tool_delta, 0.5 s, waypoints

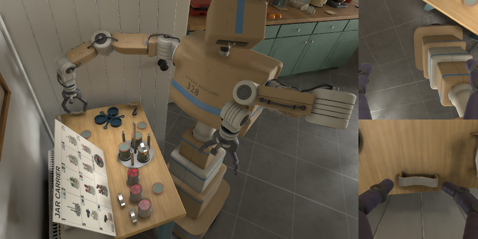R -481 911 944, 0 100 0, -97 0 -25, 67, tips 0 -43 146, 0 41 147. L 213 681 493, 0 100 0, -80 0 61, 126, tips 0 75 146, 0 -74 147. Base. Camera 955, 7 70 71, 99 -10 0

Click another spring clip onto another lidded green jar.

R500500520500500500501t500500500i500501500 L500500500500500500500 B500500500
